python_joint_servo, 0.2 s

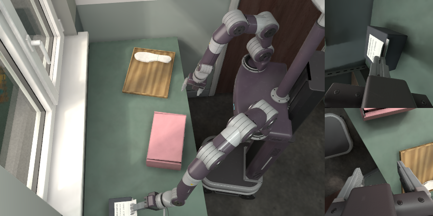R joints -24 8 51 107 -72 6 6, 365 -76 164, 23 -1 -97, 97 -1 23, 80. L joints 48 68 24 63 -50 -38 -66, 547 569 99, 82 20 -53, -52 -14 -84, 2. Torso joints 804. Base. Camera 385 894 1541, 7 -52 -85, -99 -14 0
right.servo_j([-0.422, 0.148, 0.887, 1.860, -1.254, 0.107, 0.107])
right.gripper.move(0.080)
left.servo_j([0.835, 1.183, 0.416, 1.096, -0.875, -0.670, -1.156])
left.gripper.move(0.002)
torso.move(0.804)
base.move(0.000, 0.000, 0.000)

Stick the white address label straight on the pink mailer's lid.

right.servo_j([-0.421, 0.149, 0.888, 1.858, -1.255, 0.107, 0.107])
left.servo_j([0.833, 1.187, 0.412, 1.092, -0.877, -0.666, -1.151])
left.gripper.move(0.001)
